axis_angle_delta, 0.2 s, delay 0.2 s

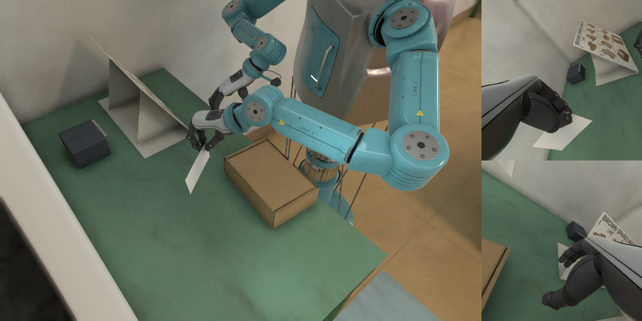R 383 20 163, 6 0 -100, 100 -4 6, 65, tips 15 7 125, 21 87 125, 4 87 126. L 493 238 253, 16 -10 -98, -83 52 -19, 0, tips 16 -40 124, 22 -51 125, 4 -53 125. Base. Camera 559 828 849, -17 -65 -74, -97 24 2

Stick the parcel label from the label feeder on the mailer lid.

right position: 0.0 -0.1 0.0; rotation: 0.97 0.21 0.06 0.1; gripper: 6.5; thumb: 0.0 0.0 0.0; index: 0.0 0.0 0.0; middle: 0.1 0.0 0.0
left position: 0.0 -0.1 0.0; rotation: 0.91 0.42 -0.01 0.1; thumb: 0.2 -0.7 -0.2; index: -0.1 0.5 -0.2; middle: 0.0 0.2 -0.1
base: -5.0 3.9 2.0
